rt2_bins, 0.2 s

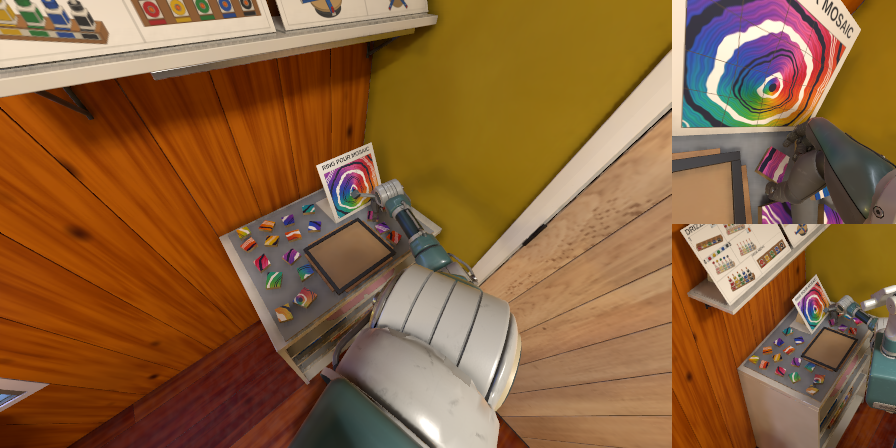R 356 -661 904, 1 -1 -100, 57 -82 1, 39, tips 15 10 125, 15 83 126, 6 43 74, -10 40 66, -22 39 60. Base. Head -53 49. Camera 98 -69 1557, 40 -52 -76, -80 -60 0

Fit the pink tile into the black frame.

0 128 128 124 128 128 128 152 128 128 128 128 128 128 128 128 128 128 128 128 128 128 128 128 128 128 128 128
